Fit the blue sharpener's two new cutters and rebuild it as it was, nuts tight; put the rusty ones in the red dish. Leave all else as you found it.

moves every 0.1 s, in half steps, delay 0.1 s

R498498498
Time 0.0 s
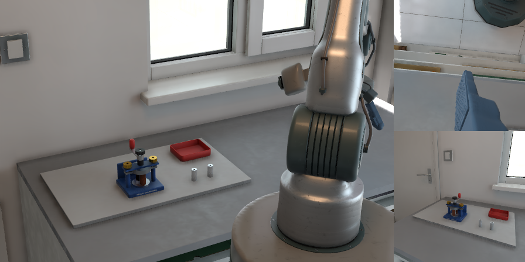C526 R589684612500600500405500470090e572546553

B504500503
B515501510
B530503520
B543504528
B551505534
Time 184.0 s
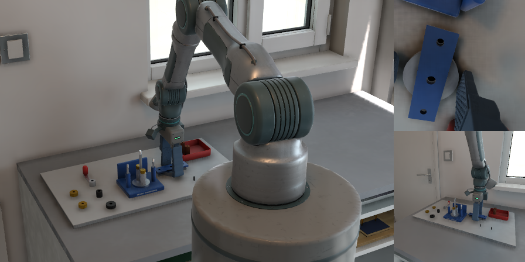C526 R476749691495599510453489588065e501609629

hold
hold
R500498498
R500498498500500500481
hold
hold
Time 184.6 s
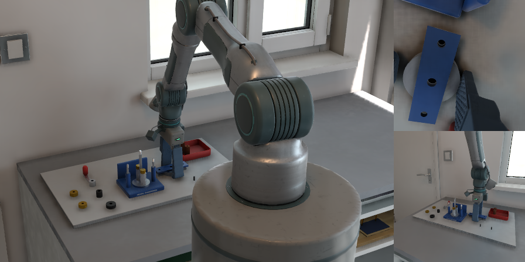C526 R476749691494599510453489587065e501609629

hold
hold
hold
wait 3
R500476498
R501452496
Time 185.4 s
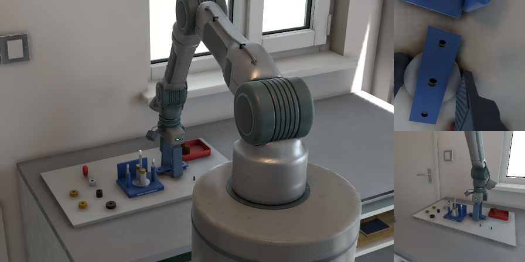C526 R476749691494599510453489587057e501609629

R497418493
R492394486
R477382469
R461390448
R449418435
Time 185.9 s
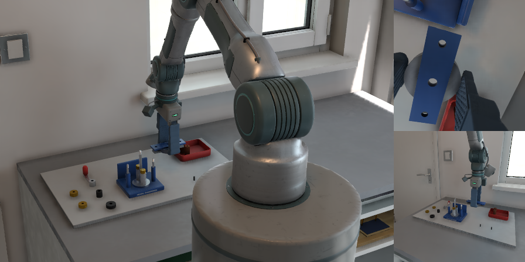C526 R473725687494599511453488587057e502591623

R442446430
R442474430
R444490432
R458498445
R471496462
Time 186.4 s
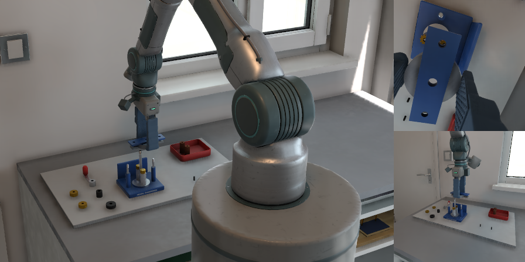C526 R458716669495599510453488587057e494577611

R488496479
hold
hold
hold
R500510498
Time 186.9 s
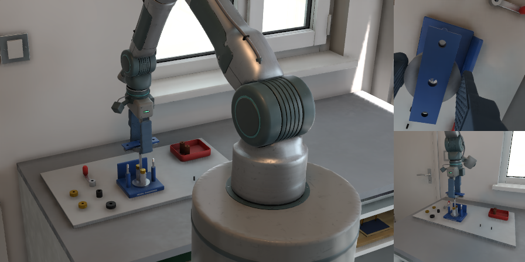C526 R456716666495599510453489587057e492576609

R500522498500502500500
R500522498
R502514500
R502510498
R503510496
